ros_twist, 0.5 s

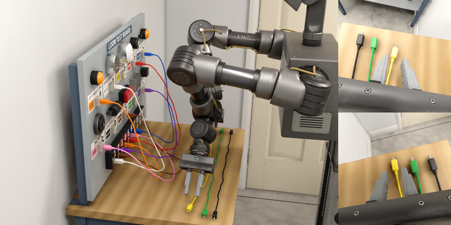R 391 -279 44, -2 -67 -74, -100 3 0, 27. L 404 279 46, 8 66 -74, 99 -12 0, 27. Base. Camera 255 1610 890, 16 -91 -39, -99 -17 0

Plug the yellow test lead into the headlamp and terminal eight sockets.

right_twist: {linear: {x: -0.003, y: -0.046, z: -0.049}, angular: {x: 0.00, y: 0.00, z: 0.00}}
right_gripper: {position: 0.027}
left_twist: {linear: {x: 0.006, y: 0.046, z: -0.054}, angular: {x: 0.00, y: 0.00, z: -0.06}}
left_gripper: {position: 0.027}
cmd_vel: {linear: {x: 0.000, y: 0.000}, angular: {z: 0.000}}
